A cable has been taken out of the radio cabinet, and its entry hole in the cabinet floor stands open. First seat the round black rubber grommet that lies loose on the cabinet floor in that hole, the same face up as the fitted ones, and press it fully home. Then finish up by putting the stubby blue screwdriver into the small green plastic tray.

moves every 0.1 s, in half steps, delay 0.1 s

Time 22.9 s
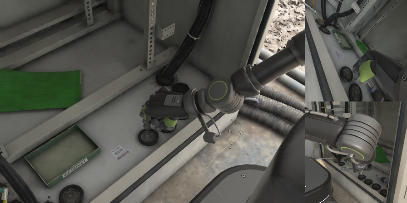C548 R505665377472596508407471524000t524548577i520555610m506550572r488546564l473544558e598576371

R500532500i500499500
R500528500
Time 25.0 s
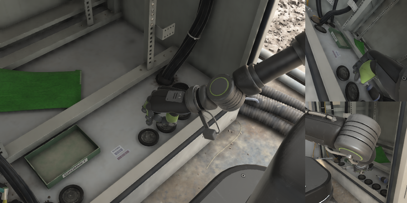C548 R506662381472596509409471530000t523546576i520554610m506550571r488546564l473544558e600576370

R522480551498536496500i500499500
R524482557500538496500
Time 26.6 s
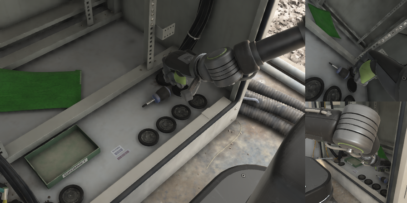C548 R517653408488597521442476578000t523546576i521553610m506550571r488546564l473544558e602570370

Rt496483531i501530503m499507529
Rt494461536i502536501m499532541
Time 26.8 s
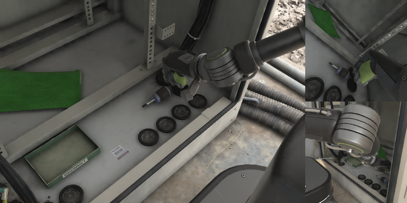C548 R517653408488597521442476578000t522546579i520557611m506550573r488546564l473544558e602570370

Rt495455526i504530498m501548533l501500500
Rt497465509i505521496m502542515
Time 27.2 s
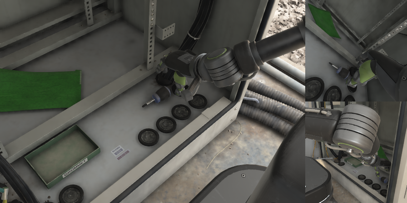C548 R517653408488597521442476578071t517505614i523593612m506591615r488546564l474544558e602570370

hold
Rt500502500i500496501m500497500
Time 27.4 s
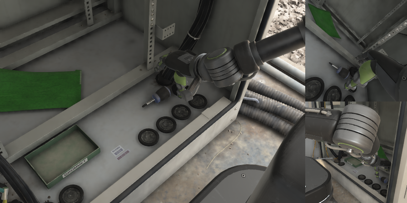C548 R517653408488597521442476578082t516499614i525597611m507599615r488546564l474544558e602570370

R496508502t500508500i500491502m500489500
R494518502t500511500i500488503m500489500
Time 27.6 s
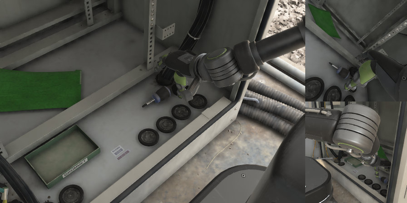C548 R517653408488597521442476578083t516499614i525596611m507601614r488546564l474544558e602570370

R490526502t500510500i500494501m500489500
R490528504502502502500t500510500i500496501m500494500
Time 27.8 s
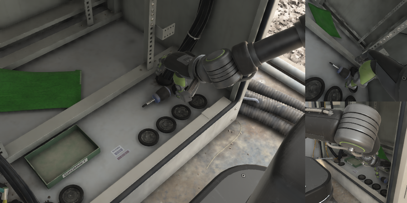C548 R516655408488597521442476578068t516505614i525587613m507592615r488546564l474544558e600570371

R490530504t500509500m500496500
R492530504502500502500t500502500m500496500
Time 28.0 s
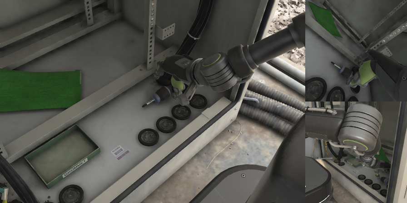C548 R515658409488597522443475578059t516511614i525585613m507587615r488546564l474544558e597571372

R492526506t500502500e478514507
R492522504t500502499i500499500m500498499e484512505
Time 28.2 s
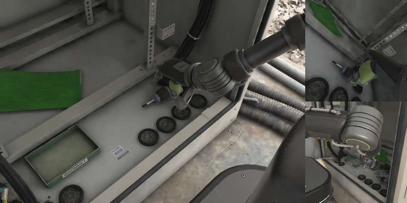C548 R515661409487597522443474578053t516515614i525582614m507586615r488546564l474544558e594572373

R496514502t501514498i500495500m500494499r500500498l500500498e488510504
R498504500502500500500t500501500i501501500m500499500r501500500l500500499
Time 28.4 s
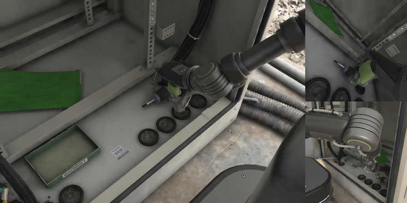C548 R514664410487597522443474578051t516515614i525581614m507584614r488546564l474544558e592573374

Rt500499500i501504499r500500501
Rr500500501l500500501
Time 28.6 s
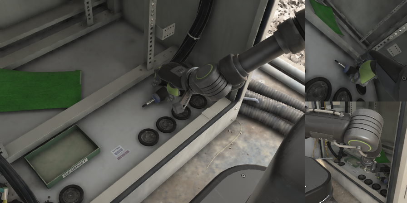C548 R513665410487596523443474578041t517522613i525577614m507581614r488546562l474544557e591574374

hold
R500500500m500501500
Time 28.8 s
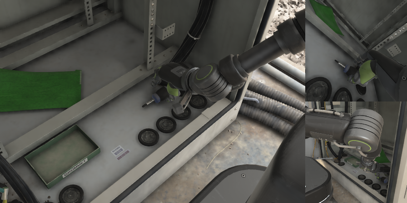C548 R513665410487596523443474578047t516518613i526580614m507583614r488546564l474544558e591574374

R500504502
R498506502
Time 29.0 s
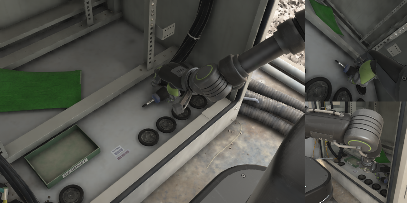C548 R513665410487596523443474578048t516518613i526579614m507583614r488546564l474544558e591574374

R498508502
R498508502
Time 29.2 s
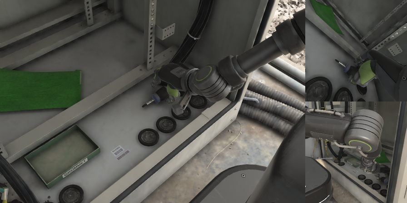C548 R513666410487596523443474578048t516518613i526579614m507583614r488546564l474544558e591574374

R498508502
R498508502
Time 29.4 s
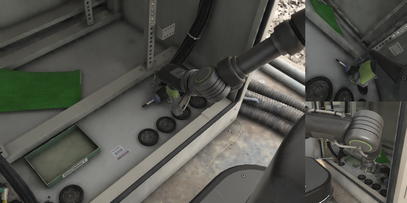C548 R513667410487596523443474578048t516518613i526579614m507583614r488546564l474544558e590574375

R500508502
R500508502
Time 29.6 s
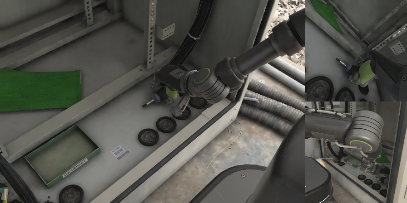C548 R513668411487596523443474578048t516518613i526579614m507583614r488546564l474544558e589575375

R498508502
R498506500
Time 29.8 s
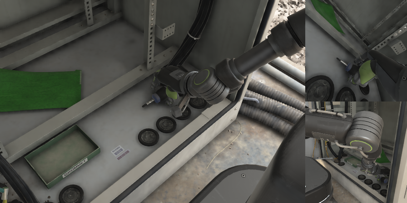C548 R513669411487596523443474578048t516518613i526579614m507583614r488546564l474544558e588575375

R500502500
hold
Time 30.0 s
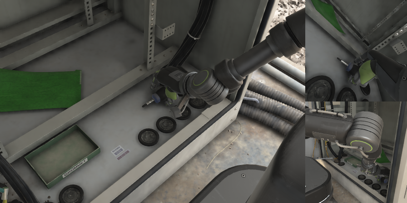C548 R513669411487596523443474578047t516518613i526579614m507583614r488546564l474544558e588576375

Rt500505500i500493500m500494500
Rt500511500i500488499m500489500
Rt500512500i500489499m500488500
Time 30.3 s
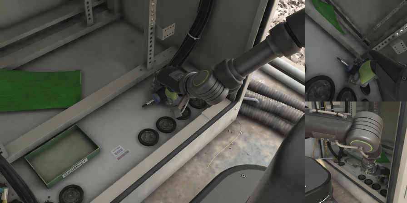C548 R513669411487596523443474578042t516520613i525575614m507581614r488546564l474544558e588575375

Rt500511500m500488500
Rt501502500m500500499
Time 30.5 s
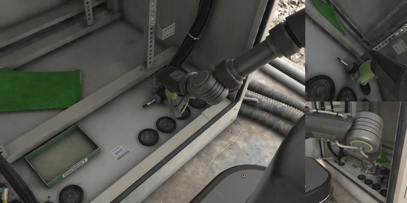C548 R513669411487596523443474578030t516524614i526568613m507573614r488546564l474544558e588576375

Rt502511497i499495500m500499499r500500498l500500498
Rt503520493i499491498m499496497l501500498
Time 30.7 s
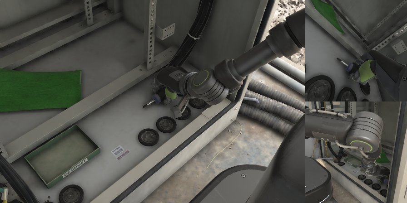C548 R513669411487596523443474578030t516524614i526568613m507572614r488546564l474544558e588576375

Rt503522493m499493498r500500498
Rt502521493i499487497m499491498r500500498l501500498
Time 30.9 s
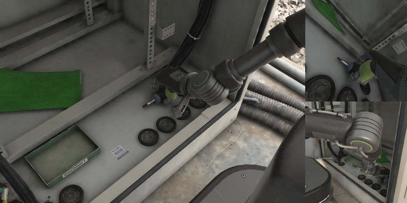C548 R513670411487596523443474578028t516526613i526569614m507572613r488546562l474544556e588576375

Ri498486497r500500498
Rr500500498l500500498
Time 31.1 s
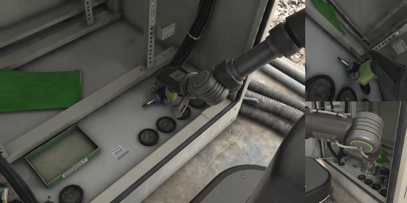C548 R513670411487596523443474578027t516527613i526568613m506572614r488546561l475544555e588576375

Rt503517495i498488498m500493498r500500498l500500498
Rt503514496i499490498m500495498r500500498
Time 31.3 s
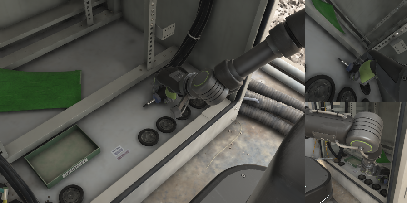C548 R513670411487596523443474578027t515526613i525568613m506571614r488546560l475544554e588576375

R500496500r500500498l500500498
R500484500t503516496i499492498m500495499r500500498
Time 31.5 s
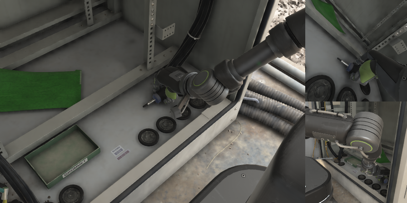C548 R513669411487596523443474578028t515525613i525567613m506571613r488546559l475544553e588576375

R498466498m500496500r500500498
R490442494
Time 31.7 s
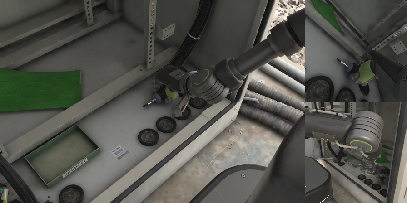C548 R513668411487596523443474578028t515524613i525566613m506570613r488546557l475544552e588575375

R479430483500498500500
R453446462502492502500t504521494m500496498r500501499l500501499
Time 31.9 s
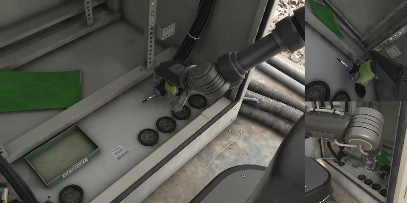C548 R512661410487596523443473578028t515524613i525566613m506570614r488546557l475544552e591573374

R430470443504488504500t504523493i499492498m500495498e464498513
R414486433504486504500t504525492i499491498m500494498r500501499e441504516
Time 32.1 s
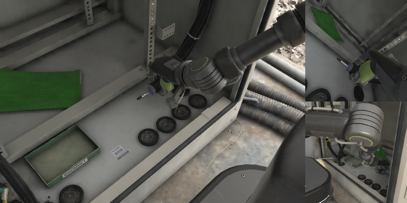C548 R506657406485596523441472576028t515524613i525566613m506570614r488547556l475544552e591570374

R412492433504486504500r500501499l500501500e429504515
R412494431504486504500e423504513
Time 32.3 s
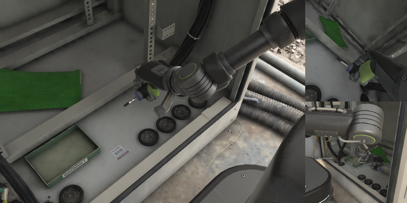C548 R497656399483596524438470572027t515524613i525566613m506570614r488547556l474545551e585571376

R412494431504486504500t505523493l500501500
R414496433504486504500
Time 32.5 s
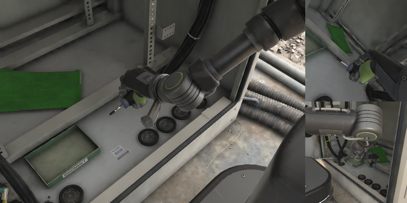C548 R488655392480595524435469569027t515524613i526566613m506570614r488548555l474545551e577571377

R414498433504486504500
R412502431e420520489
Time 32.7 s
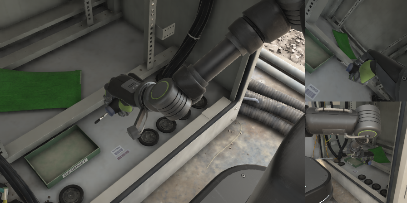C548 R479655385478594525432467565027t516524613i526566613m506569614r488548555l474546551e569572377

R412506433e417530481
R416510435
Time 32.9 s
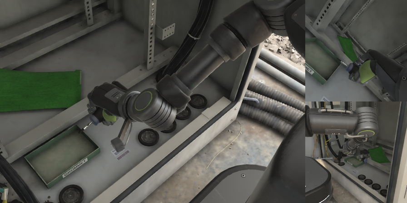C548 R470655378476594525430466563027t516524613i526566613m506569614r488548555l474546551e560574376

R422512437
R440510452
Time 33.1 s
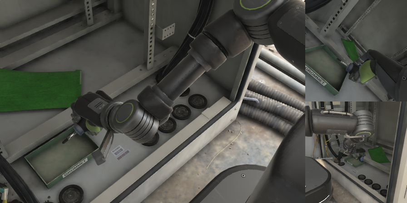C548 R462657371476594525430466563027t516524613i526566613m506569614r488548555l474546551e551577373

R461506469
R481500485
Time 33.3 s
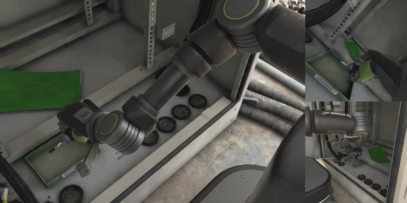C548 R456658367477594525431466563027t516524613i526566613m506569614r488548555l474546551e544579370

hold
hold
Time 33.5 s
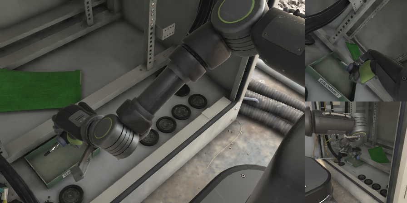C548 R455658365476594525431466563027t516524613i526566613m506569614r488548555l474546551e541580368

R500498500t504524492
hold
R500508500
R500524500
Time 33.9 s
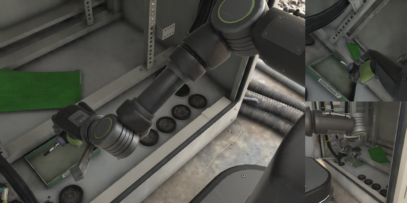C548 R454658365476594525431466563027t516525613i526566613m506569614r488548555l474546551e541580368

R502536500500498498500
R502540498
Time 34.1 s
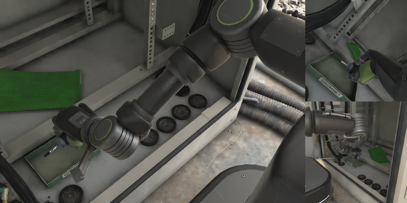C548 R454660366476594525431466563027t516525613i526566613m506570614r488548555l474546551e541581368

R500532500
R500526500502500500500
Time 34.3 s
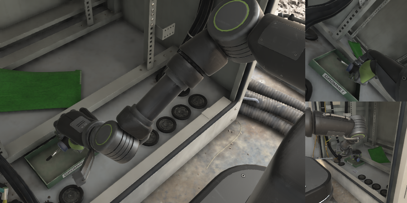C548 R455665366477594524430467563027t516525613i526566613m506570614r488548555l474546551e540583367

R500516500
hold
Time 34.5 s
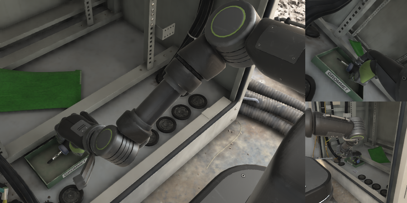C548 R455668366477594525430466563027t516525613i526566613m506570614r488548555l474546551e539585366

R500500500
hold
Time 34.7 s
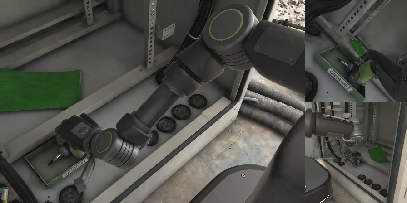C548 R455669366477594525430466562027t516525613i526566613m506570614r488548555l474546551e539586366

hold
Rt502512497i499495499m500497499
R500498500t500499500i500501500m500499500
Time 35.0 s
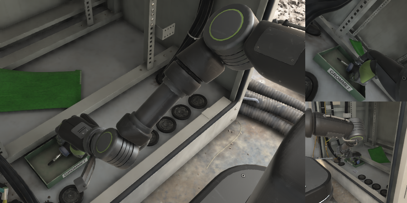C548 R455669366477594525430466562027t516525613i526567613m506570614r488548555l474546551e539586366

Rm500501500
Rt500499500i500502500m500502500
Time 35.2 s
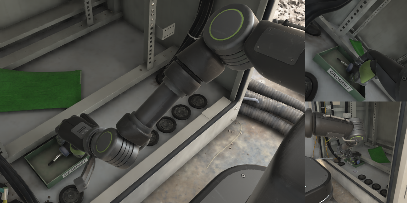C548 R455669366477594525430466562029t516523613i526567613m506570614r488548555l474546551e539585366

Rt500499500i500503501m500503500
Rt500498500i500504501m500503500
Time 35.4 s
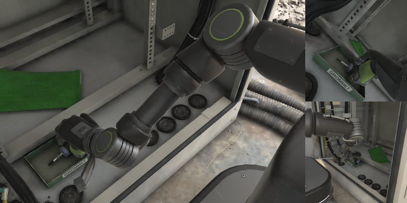C548 R455669366477594525430466563031t515523613i526567613m506571614r488548555l474546551e539585366

Rt501493500i500514500m500508500r500499502l500500501
Rt501492500i500513500r500499503l500499504
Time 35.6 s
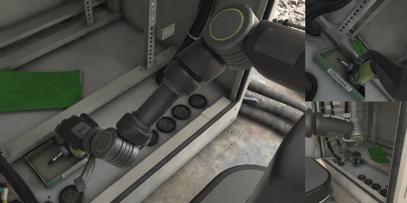C548 R455669366477594525430466563033t515523613i526570614m506573614r488548555l474546551e539585366

Rt501492500i500510500r500499506
Rt501493500i500504500r500500504l500499502
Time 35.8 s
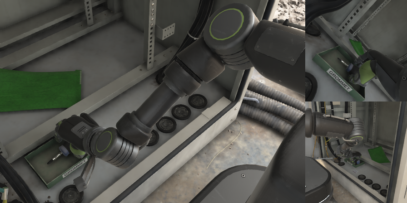C548 R455668366477594525430466562043t516520613i525578614m506579614r488547558l474545553e539585366

Rt500494501r500500503l500499503
Rt500494501r500499503l500499503
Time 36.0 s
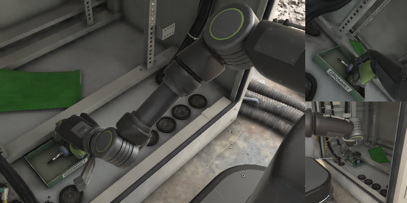C548 R455668366477594525430466563046t516518613i526580614m506580614r488547561l474545555e539585366

hold
R500500498l500500502
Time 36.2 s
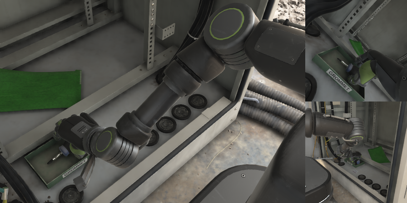C548 R454668366477594525430466563046t516518613i525580614m506580614r488546563l474544557e539585366

Rr500500501
hold
R502500498t500501500m500501500e506506502
hold
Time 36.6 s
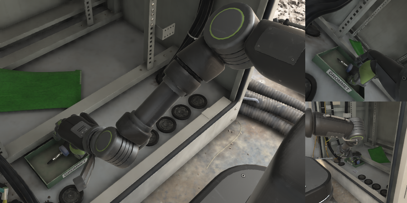C548 R454668366477594525430466563047t516517613i525580614m506580614r488546564l474544558e539585366

R502492498t500502500
R502474496
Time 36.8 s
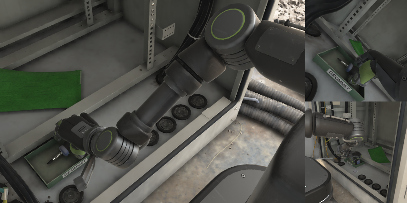C548 R455668365477594525430466563047t517518613i525580614m507580614r488546564l474544558e540586366

R506452492t500501500
R513436486t500501500
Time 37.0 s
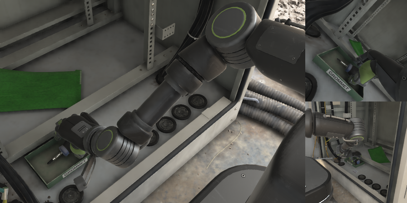C548 R455666365477594525430466562046t516518613i525580614m507581614r488546564l474544558e540585367

R525426477496494502500t500495500i500506499m500506500
R539420461492488506500t500490500i500511499m500511501e555454532
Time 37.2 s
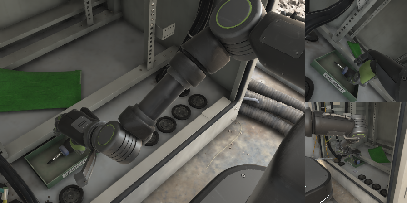C548 R456660364477594525430466562046t516519613i525580614m507581614r488546564l474544558e542581368

R552418452490484508500t500491500
R556422446490482508500
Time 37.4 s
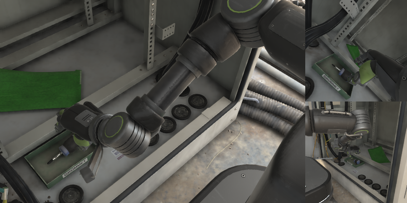C548 R460652360474594521428466561053t516515613i525583614m507586614r488546564l474544558e547575372

R550434452490484506500
R535454465492488504500
